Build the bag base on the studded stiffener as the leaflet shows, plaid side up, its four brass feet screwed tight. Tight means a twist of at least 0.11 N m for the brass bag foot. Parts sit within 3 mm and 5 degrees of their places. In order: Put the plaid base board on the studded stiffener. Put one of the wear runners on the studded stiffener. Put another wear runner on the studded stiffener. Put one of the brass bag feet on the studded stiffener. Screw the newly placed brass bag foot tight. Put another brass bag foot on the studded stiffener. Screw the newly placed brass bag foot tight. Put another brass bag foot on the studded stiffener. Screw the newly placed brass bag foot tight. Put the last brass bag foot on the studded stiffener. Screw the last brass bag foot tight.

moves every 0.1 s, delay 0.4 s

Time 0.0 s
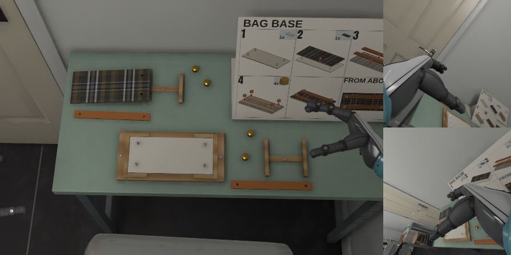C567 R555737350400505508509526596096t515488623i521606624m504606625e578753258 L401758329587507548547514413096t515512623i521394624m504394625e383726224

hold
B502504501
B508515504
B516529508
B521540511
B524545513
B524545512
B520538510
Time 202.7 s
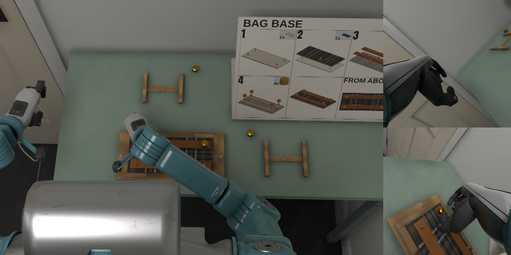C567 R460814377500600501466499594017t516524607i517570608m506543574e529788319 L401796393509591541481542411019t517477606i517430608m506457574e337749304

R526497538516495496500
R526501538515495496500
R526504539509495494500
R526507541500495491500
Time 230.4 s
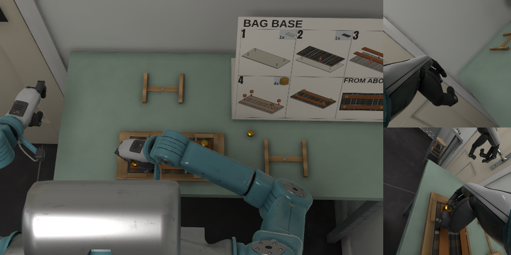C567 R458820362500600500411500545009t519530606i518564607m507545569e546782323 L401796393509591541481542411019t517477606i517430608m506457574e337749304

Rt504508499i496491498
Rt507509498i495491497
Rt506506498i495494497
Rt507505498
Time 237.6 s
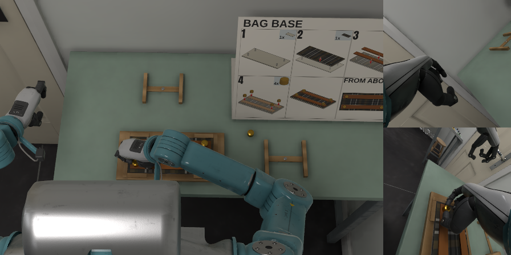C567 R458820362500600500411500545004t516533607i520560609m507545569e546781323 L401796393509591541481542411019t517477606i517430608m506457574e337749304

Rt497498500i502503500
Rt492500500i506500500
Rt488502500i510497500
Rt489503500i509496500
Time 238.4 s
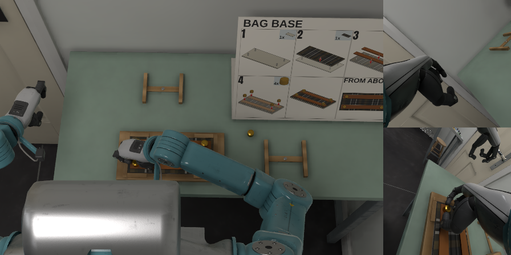C567 R458820362500600500411500545008t512530606i524564608m507545569e546782323 L401796393509591541481542411019t517477606i517430608m506457574e337749304

hold
Rt507505497i496494496
Rt507505497i495494496
Rt508506497i495494496
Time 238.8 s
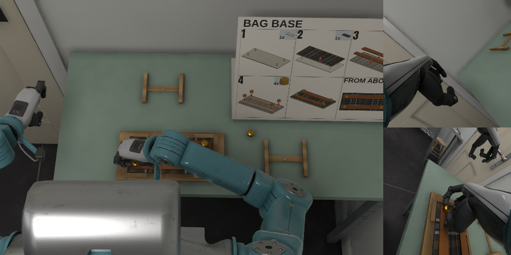C567 R458820362500600500411500545000t508536606i528557607m507545569e546782323 L401796393509591541481542411019t517477606i517430608m506457574e337749304

Ri495494496
Rt507507496i495493496
Rt506507496
Rt506508496
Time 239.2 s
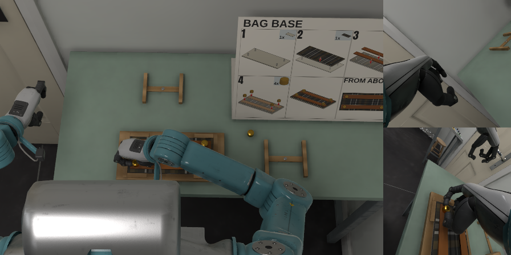C567 R458820362500600500411500545002t511534607i526558608m507545569e546781323 L401796393509591541481542411019t517477606i517430608m506457574e337749304

Rt502499499i499500499
Rt502498499i500503499
Rt502497499i500505499
Rt500498500
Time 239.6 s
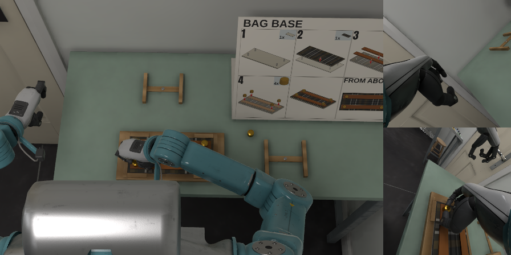C567 R458820362500600500411500545004t517533607i519560609m507545569e546782323 L401796393509591541481542411019t517477606i517430608m506457574e337749304

Rt494499500i504501500
Rt489501500i509498500
Rt488502500i511496500
Rt493503500i507495500
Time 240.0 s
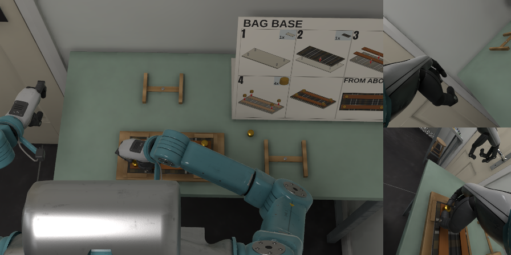C567 R458820362500600500411500545008t519531606i518563607m507545569e546782323 L401796393509591541481542411019t517477606i517430608m506457574e337749304

Rt499506499i501493499
Rt504509499i495491498
Rt506510498i494491497
Rt506506498
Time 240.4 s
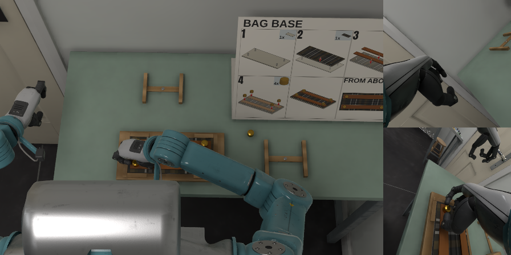C567 R458820362500600500411500545008t509531606i527563608m507545569e546782323 L401796393509591541481542411019t517477606i517430608m506457574e337749304

Rt507506498i496494497
Rt507505497i496494496
Rt507506497i495494496
Rt508506496
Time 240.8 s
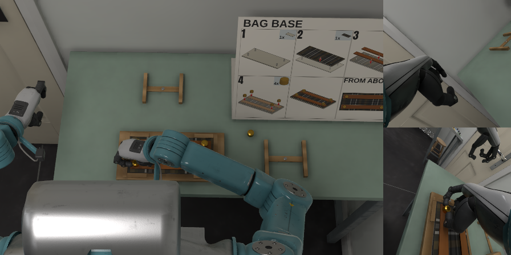C567 R458820362500600500411500545000t508536607i527557608m507545569e546781323 L401796393509591541481542411019t517477606i517430608m506457574e337749304

Ri496493496
Rt507507496i497493496
Rt506507496
Rt505508496
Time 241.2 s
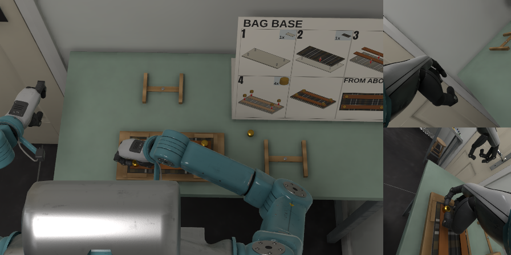C567 R458820362500600500411500545003t511534607i524559609m507545569e546781323 L401796393509591541481542411019t517477606i517430608m506457574e337749304

Rt502499499i500501499
Rt501498499i499504499
Rt500497499
Rt496498500i503503500
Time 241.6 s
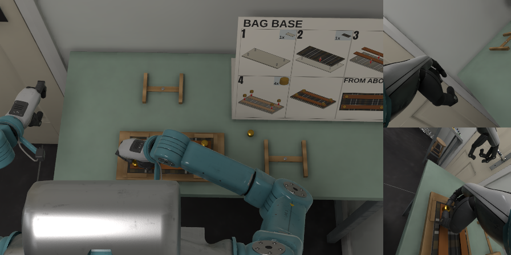C567 R458820362500600500411500545004t518533607i518560609m507545569e546781323 L401796393509591541481542411019t517477606i517430608m506457574e337749304

Rt491500500i508500500
Rt488502500i511497500
Rt490503500i508495500
Rt497505500i503494499
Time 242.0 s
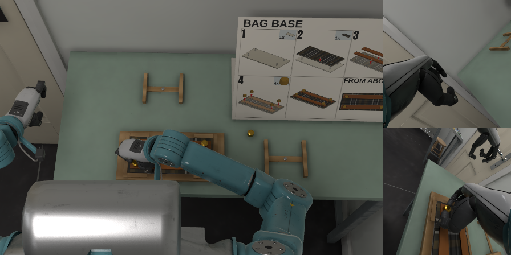C567 R458820362500600500411500545008t519531606i518563608m507545569e546782323 L401796393509591541481542411019t517477606i517430608m506457574e337749304

Rt503508499i497492498
Rt506510498i494491497
Rt506506498
Rt507506498
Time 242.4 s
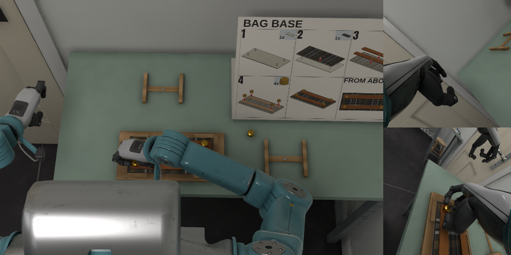C567 R458820362500600500411500545006t507531606i528562608m507545569e546782323 L401796393509591541481542411019t517477606i517430608m506457574e337749304

Ri496494496
Rt507506497
Rt507506496i495494496
Rt508506496
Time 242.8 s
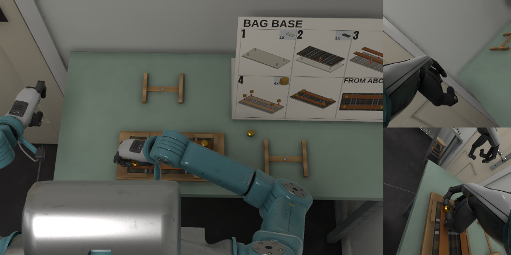C567 R458820362500600500411500545001t508536607i526558608m507545569e546781323 L401796393509591541481542411019t517477606i517430608m506457574e337749304

Rt507507496i496493496
Rt506508496
hold
Rt502499499i500500499
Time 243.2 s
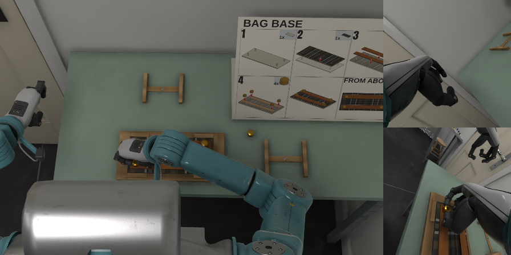C567 R458820362500600500411500545003t512534607i523559608m507545569e546781323 L401796393509591541481542411019t517477606i517430608m506457574e337749304

Rt501498499i499503500
Rt501497499i499505500
Rt498498500i501503500
Rt494500500i506501500
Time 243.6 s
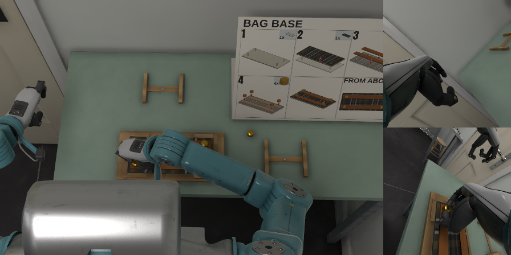C567 R458820362500600500411500545004t518533607i518560608m507545569e546782323 L401796393509591541481542411019t517477606i517430608m506457574e337749304

Rt489502500i510498499
Rt489503500i510496500
Rt493503500i505495499
Rt500506499i499493498
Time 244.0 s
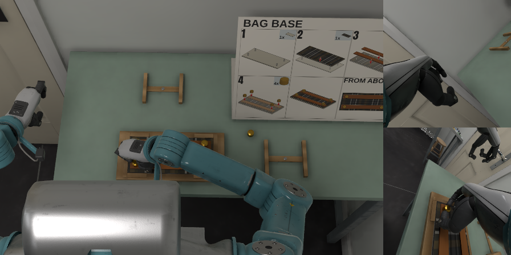C567 R458820362500600500411500545009t519530606i518564608m507545569e546782323 L401796393509591541481542411019t517477606i517430608m506457574e337749304

Rt505509498i495491497
Rt506509497i495491497
Rt506506499i496494498
Rt507505498
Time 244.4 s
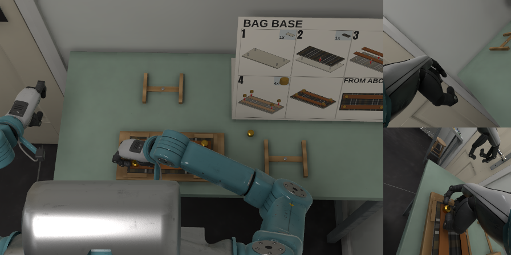C567 R458820362500600500411500545005t507532606i529561608m507545569e546782323 L401796393509591541481542411019t517477606i517430608m506457574e337749304

Rt508505497i496494496
Rt508506496i496494496
Rt507506496i495494496
Rt507507496
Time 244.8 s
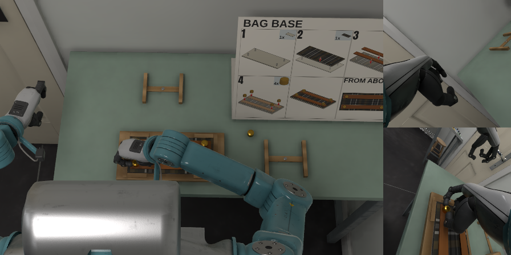C567 R458820362500600500411500545000t508536607i527557608m507545569e546781323 L401796393509591541481542411019t517477606i517430608m506457574e337749304

Rt507507496i496493496
Rt507507496
hold
Rt502499499i500502499
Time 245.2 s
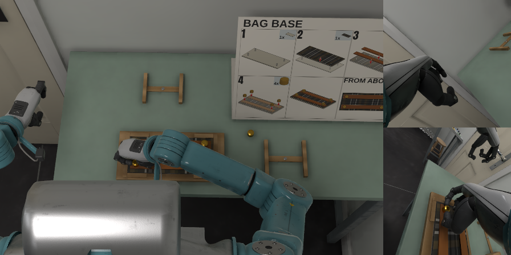C567 R458820362500600500411500545003t513534607i523560608m507545569e546781323 L401796393509591541481542411019t517477606i517430608m506457574e337749304

Rt501497500i500504500
Rt499497500i500504500
Rt495498500i504502500
Rt490501500i508499500
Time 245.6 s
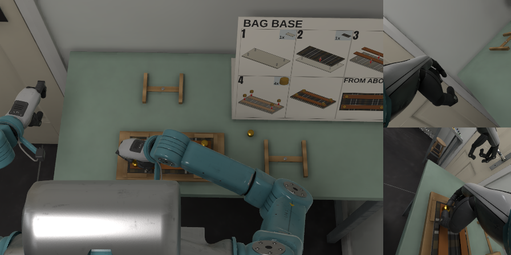C567 R458820362500600500411500545004t519533607i518560608m507545569e546781323 L401796393509591541481542411019t517477606i517430608m506457574e337749304

Rt488502500i510496500
Rt491503500i507495500
Rt498505499i502494499
Rt504508498i497492497
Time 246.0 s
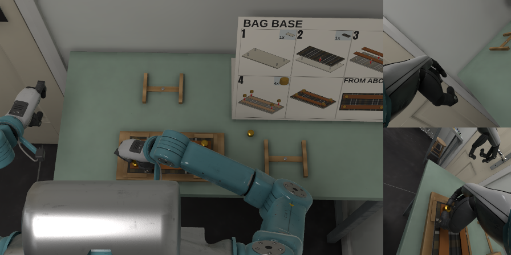C567 R458820362500600500411500545010t518530606i519564608m507545569e546782323 L401796393509591541481542411019t517477606i517430608m506457574e337749304

Rt507510498i495491497
Rt506506499
Rt506506498i495494497
Rt507505497
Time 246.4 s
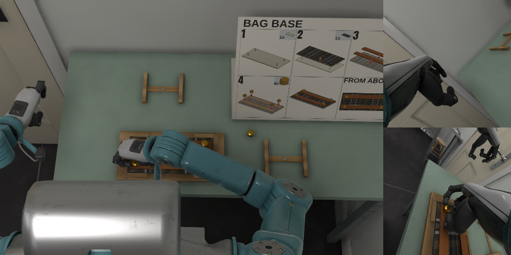C567 R458820362500600500411500545004t506533606i529559608m507545569e546782323 L401796393509591541481542411019t517477606i517430608m506457574e337749304

Rt508505497i495494496
Ri495494496
Rt507507496
Rt507507496i496493496
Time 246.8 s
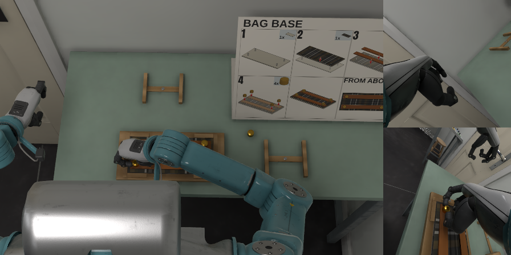C567 R458820362500600500411500545001t509535607i527557608m507545569e546781323 L401796393509591541481542411019t517477606i517430608m506457574e337749304

hold
Rt505507496
Rt502499499i499501499
Rt502498499i499504499
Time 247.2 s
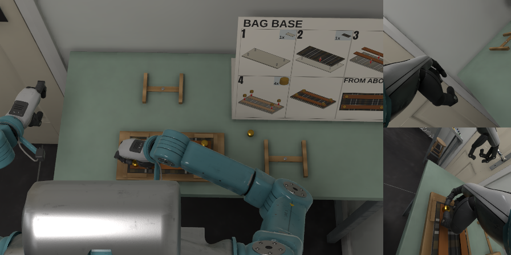C567 R458820362500600500411500545003t514534607i522560609m507545569e546781323 L401796393509591541481542411019t517477606i517430608m506457574e337749304

Rt501497499i499504499
Rt497498500i502503500
Rt492500500i507500500
Rt488502501i510497500
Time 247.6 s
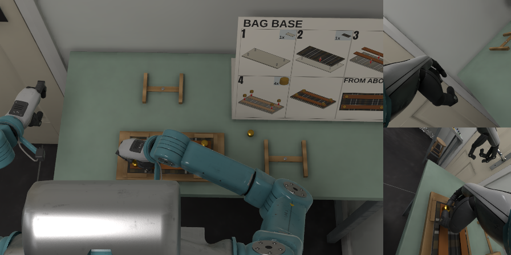C567 R458820362500600500411500545005t519533606i518561608m507545569e546781323 L401796393509591541481542411019t517477606i517430608m506457574e337749304

Rt489502500i509496500
Rt495504500i504495499
Rt502507499i499493498
Rt506509498i495491497
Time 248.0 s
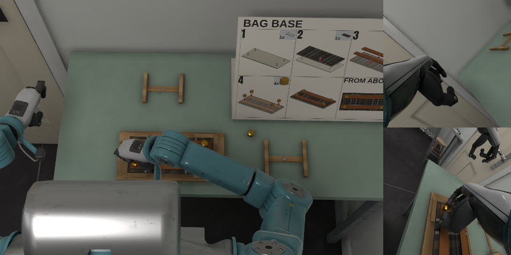C567 R458820362500600500411500545009t516530606i520565608m507545569e546782323 L401796393509591541481542411019t517477606i517430608m506457574e337749304

Rt507507498i495492497
hold
R500501500t507506498i496494497
Rt507506497
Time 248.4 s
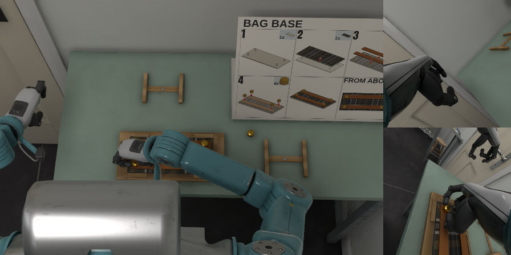C567 R458820362500600500411500545002t507534606i528559607m507545569e546782323 L401796393509591541481542411019t517477606i517430608m506457574e337749304

Rt507506496i495494496
Rt508506496i495494496
Rt508507496
Rt507507496i497493496
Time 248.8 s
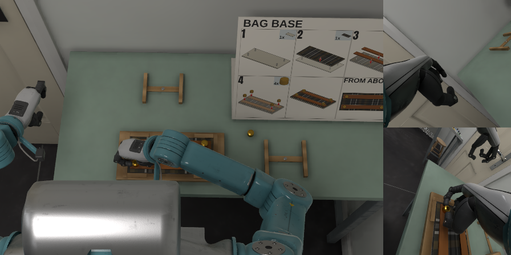C567 R458820362500600500411500545001t510535607i526558608m507545569e546781323 L401796393509591541481542411019t517477606i517430608m506457574e337749304

Rt506508496
Rt502499499i498500499
Rt501498499i499502500
Rt501497499i499504500
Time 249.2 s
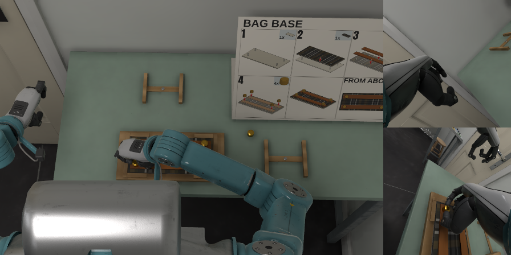C567 R458820362500600500411500545004t515533607i521560608m507545569e546781323 L401796393509591541481542411019t517477606i517430608m506457574e337749304

Rt499498500i500503500
Rt495499500i505502500
Rt490501500i510499500
Rt488503500i511496500
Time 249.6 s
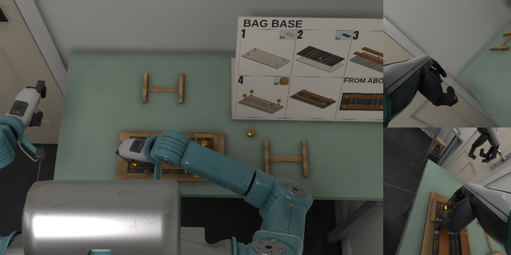C567 R458820362500600500411500545006t519532606i518562608m507545569e546782323 L401796393509591541481542411019t517477606i517430608m506457574e337749304

Rt492503500i506495499
Rt499506499i500493498
Rt505508498i496491497
Rt506509498i495491497
